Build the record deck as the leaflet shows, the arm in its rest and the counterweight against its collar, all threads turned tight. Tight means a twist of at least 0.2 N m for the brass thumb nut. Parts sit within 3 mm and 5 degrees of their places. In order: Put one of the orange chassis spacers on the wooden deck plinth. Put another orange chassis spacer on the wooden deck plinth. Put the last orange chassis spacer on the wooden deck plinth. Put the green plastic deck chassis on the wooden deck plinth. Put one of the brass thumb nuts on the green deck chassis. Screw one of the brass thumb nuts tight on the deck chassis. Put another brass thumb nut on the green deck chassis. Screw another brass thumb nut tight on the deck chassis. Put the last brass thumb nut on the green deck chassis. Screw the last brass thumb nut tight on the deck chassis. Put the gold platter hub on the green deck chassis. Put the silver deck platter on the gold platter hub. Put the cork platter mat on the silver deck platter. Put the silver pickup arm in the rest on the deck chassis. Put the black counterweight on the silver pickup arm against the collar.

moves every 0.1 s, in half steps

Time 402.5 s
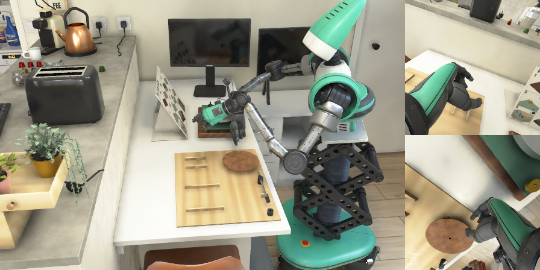C529 R534744669505551414495586551013t515527625i515566625m506544574r490540566l479539560e593687757 L492697641454565561580500560032t515485625i515421625m506456574r490460566l478461560e585717580

R502512492e495500491
R501502497
hold
hold
R500504493
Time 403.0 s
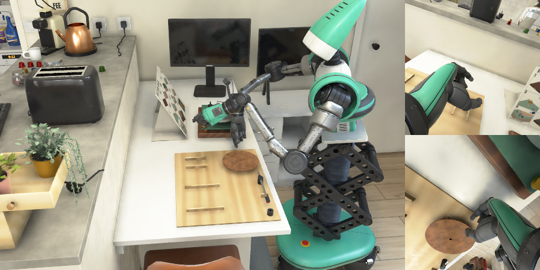C529 R534746668505550413497587550013t515527625i515566625m506544574r490540566l479539560e592687756 L492697641454565561580500560032t515485625i515421625m506456574r490460566l478461560e585717580

R501510483
R502516477
R502516480
R502514485
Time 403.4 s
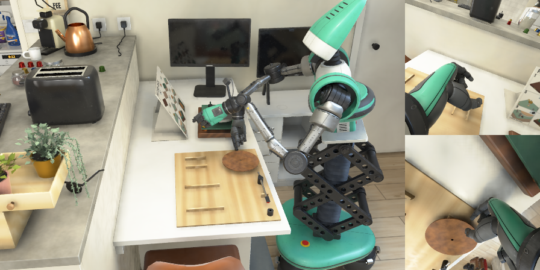C529 R534749664505550413497587550013t515527625i515566625m506544574r490540566l479539560e591689753 L492697641454565561580500560032t515485625i515421625m506456574r490460566l478461560e585717580

R502508487
R500504488
R500504486i500502501
R502504485i500503501
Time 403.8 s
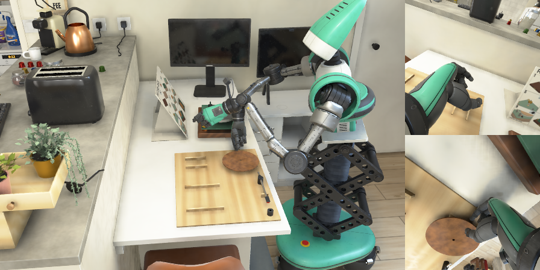C529 R534750662504550414497587550012t515527625i515563625m506544574r490540566l479539560e590690751 L492697641454565561580500560032t515485625i515421625m506456574r490460566l478461560e585717580

R503502482i500504501
R504502483i499505501
R502502487
R502502492i499506501
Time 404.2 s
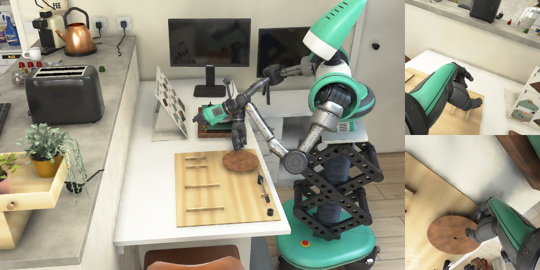C529 R534750659504550414497586550012t515527625i515564625m506544574r490540566l479539560e589690750 L492697641454565561580500560032t515485625i515421625m506456574r490460566l478461560e585717580

hold
hold
R501504494499500498500t500504500i500499501
Rt500506500i500496500
Rt500506500i500495500
